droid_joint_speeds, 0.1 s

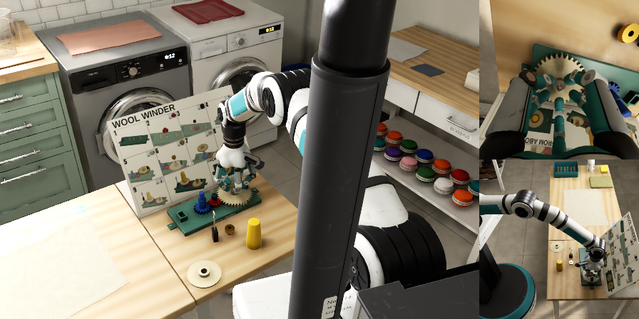R joints -4 69 59 0 53 -64, 741 50 63, -3 0 -100, 38 93 -1, 35, tips 0 -25 147, 25 -8 146, 16 21 146, -14 20 146, -23 -8 146. Torso joints 759. Base. Camera -314 341 960, 77 -23 -59, -28 -96 0

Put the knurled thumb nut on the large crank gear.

[-0.09, -0.39, 0.49, 0.06, 0.15, -1.13, 0.76, 0.000, 0.000, 0.000, 0.000, 0.000, 0.000, 0.000, 0.000, 0.000, 0.000, 0.000, 0.000, 0.000, 0.000, 0.000, -0.001, 0.000, 0.000, 0.00]
